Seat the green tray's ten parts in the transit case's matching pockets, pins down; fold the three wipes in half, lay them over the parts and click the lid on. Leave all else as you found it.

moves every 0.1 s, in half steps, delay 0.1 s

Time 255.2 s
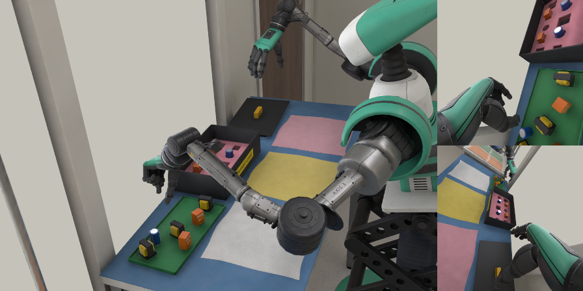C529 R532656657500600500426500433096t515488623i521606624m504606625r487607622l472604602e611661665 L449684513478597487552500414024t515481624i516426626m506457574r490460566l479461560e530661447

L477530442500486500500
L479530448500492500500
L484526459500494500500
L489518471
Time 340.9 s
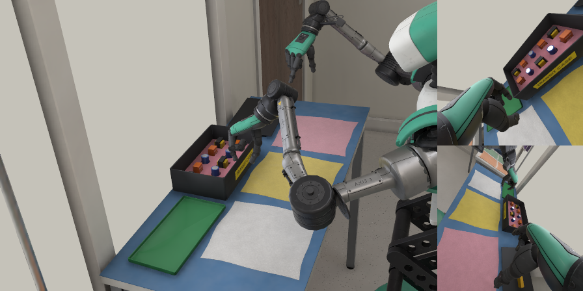C529 R558656640500600500426500433072t515488623i515605624m506543574r490540566l478539559e637660648 L505677544491597478592500461020t516477624i515428625m506456574r490460566l479461559e540661466

hold
hold
hold
hold
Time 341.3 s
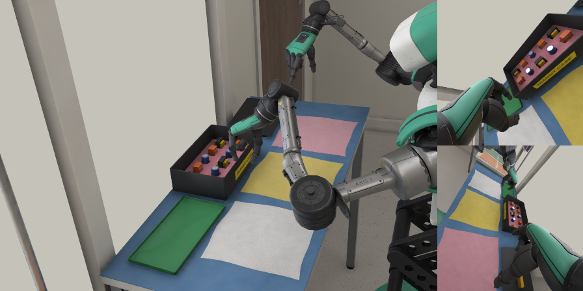C529 R558656641500600500426500433072t515488623i515605624m506543574r490540566l478539559e637660648 L505678544491597478592500461020t516477624i515428625m506456574r490460566l479461559e540661466

hold
hold
hold
hold
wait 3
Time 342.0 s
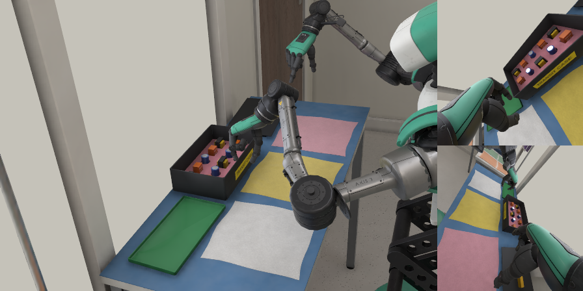C529 R558656640500600500426500433072t515488623i515605624m506543574r490540566l478539559e637660648 L505677544491597478592500461020t516477624i515428625m506456574r490460566l479461559e540661466

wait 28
Ri500498501 Lt499502500i499498500
R499502494500504500500t500506502i500488502 L503500500t499505500i499495500
R499508489498508499500t500511501i500483501 L504502501503500500500i500496500
R498518476497516500500t500511501 L510506500504500498500
R499526466496524502500t500511500i500490500 L514508501507502498500
R496530459494530501500t500511500i500489500 L522512502510502497500
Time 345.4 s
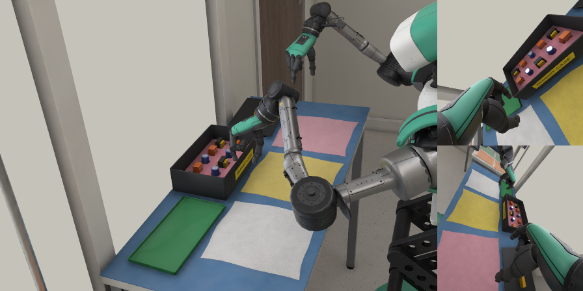C529 R557658638500600499422499438053t515498625i515589625m506543574r490540566l478539559e639662648 L506678544491597479592500461027t515482624i515424625m506456574r490460566l479461559e540662466

R496534454494532501500t500512500i500489500 L529514502512502497500
R494536452494534501500t500511500i500495500 L533518503515502497500
R494536452494534501500t500505500 L536520503516502495500
R494534452493534502500t500506499i501491499m500500499r500500499 L538522504518502494500
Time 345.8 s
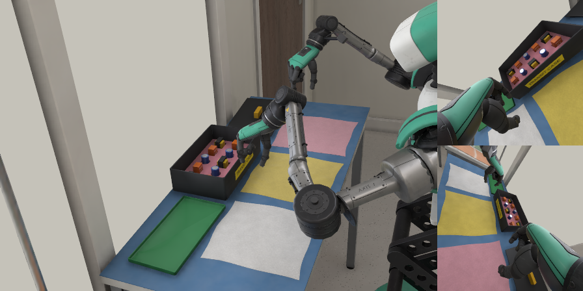C529 R556665629499600496410497457035t515511625i515578625m506543574r490540566l478539559e646666648 L511681545493599487592501460027t515482624i515424625m506456574r490460566l479461559e542665462

R495534451493534502500t500499500i500498500m500501500r500501500 L539522502518502494500
R495536451493534499500t500504500m500501500 L539522502518502496500
R494536452493534499500t500509499i500494499m500500499r500500499l501500499 L536524503516502495500
R494536452494534501500t500503500i500501500m500499500r500499500l501500500 L533524503515502494500
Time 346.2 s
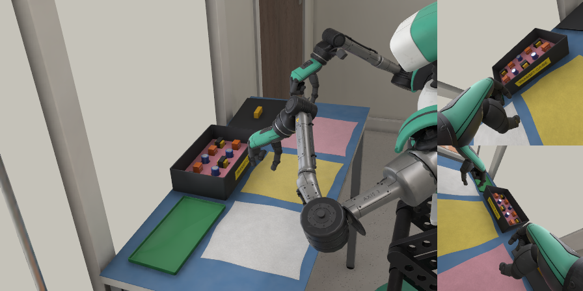C529 R555673619497600492402495480030t515514624i515575625m506544574r490541566l478539559e650668648 L519686546496600500591504459027t515482624i515424625m506456574r490460566l479461559e545670456

R494536452494534501500 L530524503515502494500
R494536452494534501500m500500501r500500501 L527524501512502494500
R494534452493536502500 L523526500509502495500
R497534452494536501500 L517528501506500495500
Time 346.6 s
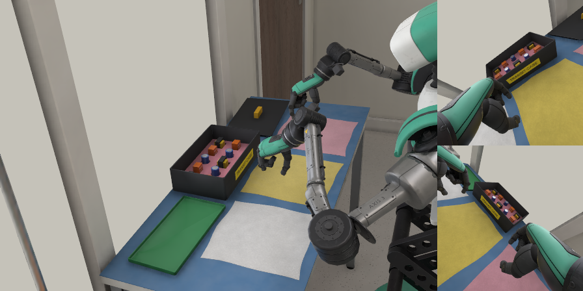C529 R553680609494599488400494505027t515518624i515576625m506543574r490540566l479539559e649672646 L526691547500599510591504458027t515482624i515424625m506456574r490460566l479461559e549674451

R496536454494534501500 L514528501504500495500
R494538455494530501500 L513528500504500495500
R496540459494526498500 L513526500504500495500
R499544466495520496500 L512524501
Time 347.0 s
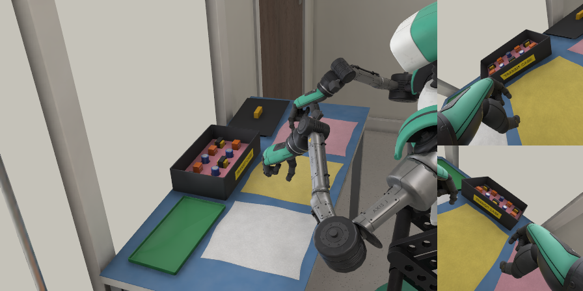C529 R552688599490599486404494529027t515517624i515576625m506543574r490540566l479539559e645678643 L529696547503599514591503458027t515482624i515424625m506456574r490460566l479461559e551677449

R499546472498514496500 L510522500501500496500
R500546477498510496500 L507518501501500496500e503500492
R500542480499508494500 L506512499
R501530486498506496500 L503506500501500498500
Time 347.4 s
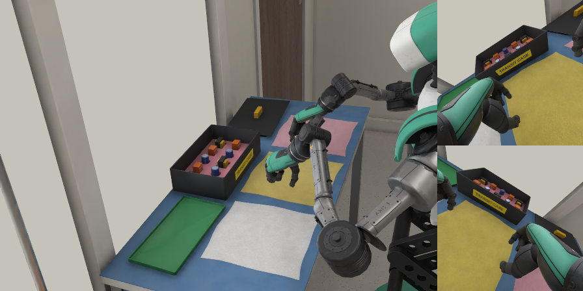C529 R552698593491598485408498540027t515517624i515576625m506543574r490540566l479539559e642684639 L531701547506599515591500458027t515482624i515424625m506456574r490460566l479461559e553678447

R502518491 L503504500
hold
R501502498
L500500500
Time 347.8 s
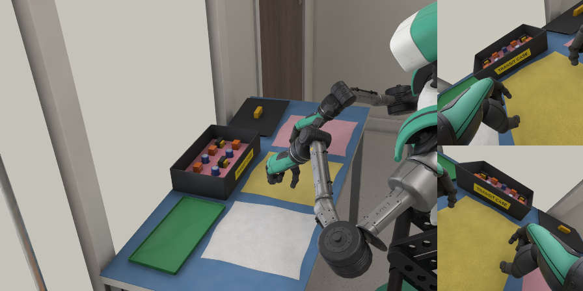C529 R552702591492598484409500542027t515517624i515576625m506543574r490540566l479539559e642686637 L531702547507599516591500458027t515482624i515424625m506456574r490460566l479461559e553678447

hold
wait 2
R499508502 L500510500
R496516502501500498500 L500518500
R495522504 L500524500500502500500
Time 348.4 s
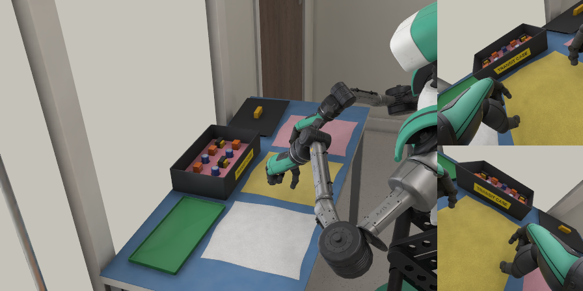C529 R552704591492598484409500542027t515517624i515576625m506543574r490540566l479539559e642686637 L531704547507599516591500458027t515482624i515424625m506456574r490460566l479461559e553678447

R495520504 L500522500
R499514502
L503504500
R500500500
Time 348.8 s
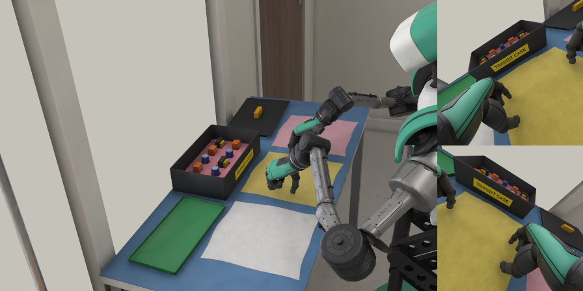C529 R551707591493599485409500542027t515517624i515576625m506543574r490540566l479539559e642687637 L531707547507599516591500457027t515482624i515424625m506456574r490460566l479461559e555680446

L500500500
hold
R500502500 L500502500
R500504500 L500504500
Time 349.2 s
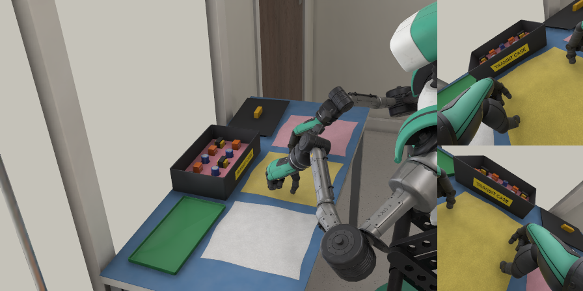C529 R551707591493599485409500542027t515517624i515576625m506543574r490540566l479539559e643687637 L531707547507599516591500457027t515482624i515424625m506456574r490460566l479461559e555680446

R501506498 L500506500
R500504500 L500506500
R500504500
R500504500 L501504498
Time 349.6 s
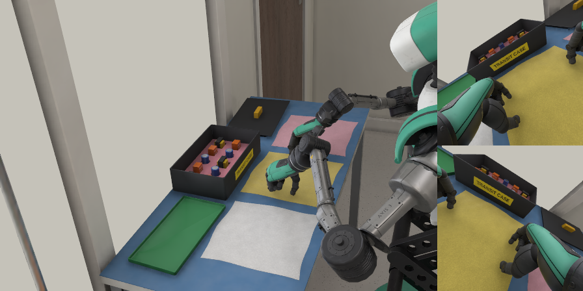C529 R551708591493599485409500542027t515517624i515576625m506543574r490540566l479539559e643687636 L531709547507599516591500457027t515482624i515424625m506456574r490460566l479461559e555680446

R500506500 L501506498
R500506500 Lt500501501
L500508500
hold
